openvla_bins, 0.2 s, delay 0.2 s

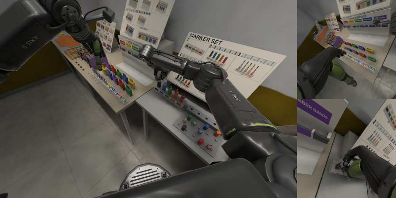R 75 -139 666, 0 65 76, 87 -38 32, 21, tips 14 28 124, 24 64 125, 6 64 125, -10 43 56, -22 41 51. L -211 -170 443, 0 66 75, 21 74 -64, 96, tips 15 12 123, 21 -106 124, 4 -106 125, -13 -107 122, -28 -104 102. Base. Camera 523, 0 -66 -76

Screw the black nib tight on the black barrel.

129 129 128 127 69 62 73 128 128 128 128 128 128 128 128 128 128 128 131 128 128 128 128 128 128 128 128 128 255 128 128 128 128 128 128 128 128 128 128 128 128 128 128 128 128 128 128
